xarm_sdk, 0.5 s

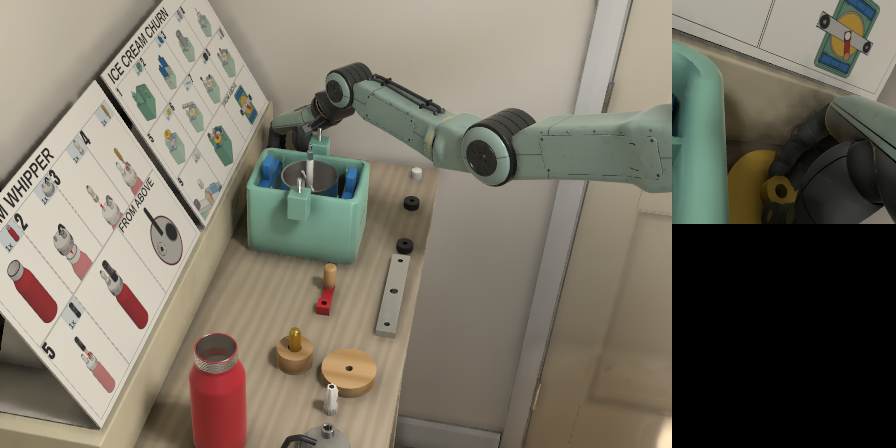R 833 -320 31, 0 0 -100, 93 -37 0, 23, tips 20 36 148, 31 78 150, 8 78 150, -13 48 74. Camera 185 1074 1068, 29 -74 -60, -92 -40 4
arm.set_servo_cartesian([833.0, -319.7, 30.8, -179.9, -0.2, 68.0])
arm.set_gripper_position(169)
arm.move_thumb(19.7, 35.8, 148.5)
arm.move_index(30.9, 78.0, 150.0)
arm.move_middle(8.0, 77.7, 149.6)
arm.move_ring(-13.4, 48.5, 73.7)

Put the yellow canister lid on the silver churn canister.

arm.set_servo_cartesian([832.9, -319.8, 42.7, -179.8, -0.2, 68.0])
arm.set_gripper_position(62)
arm.move_thumb(20.9, 53.5, 143.6)
arm.move_index(29.6, 69.2, 147.8)
arm.move_middle(7.7, 68.6, 146.5)
arm.move_ring(-13.5, 50.5, 68.1)
